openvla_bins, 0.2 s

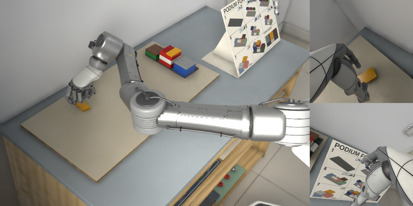R 429 -384 1517, -9 75 66, -54 -59 60, 104, tips 9 -10 133, 25 112 135, 7 113 135, -11 113 131. L -265 -10 1399, -9 74 66, 72 -41 56, 26, tips 15 -21 122, 17 -80 123, 7 -47 81, -11 -43 72. Base. Camera 979, 9 -74 -66

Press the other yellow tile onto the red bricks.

128 128 128 128 128 128 255 128 128 128 128 128 128 128 128 128 128 128 128 127 136 135 128 128 128 64 128 128 128 128 128 128 128 128 128 128 128 128 128 128 128
